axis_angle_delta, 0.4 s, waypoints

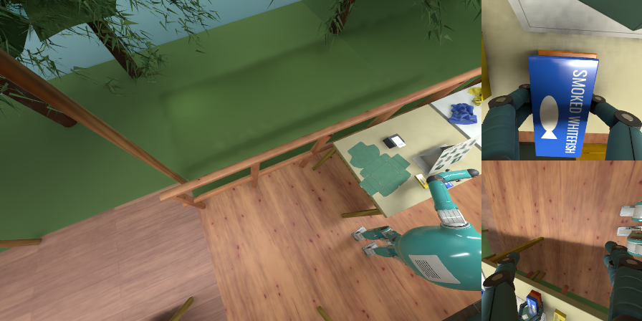R 340 -55 141, 41 0 -91, -91 0 -41, 126, tips 0 -75 146, 12 74 147, -12 74 147. L 579 355 18, 1 0 -100, 100 -9 1, 56, tips 0 41 145, 12 -32 147, -12 -33 147. Base. Camera -1201 797 1616, 12 37 -92, 89 -45 -7

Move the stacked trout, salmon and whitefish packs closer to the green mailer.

right position: 0.0 0.0 0.0; thumb: 0.0 0.0 0.0; index: 0.0 0.0 0.0; middle: 0.0 0.0 0.0
left position: 0.0 0.0 -0.2; rotation: -0.12 -0.93 -0.35 0.1; gripper: 6.2; thumb: 0.0 0.8 0.4; index: 0.0 -1.1 0.3; middle: 0.0 -0.8 0.2
base: 0.0 0.0 0.0
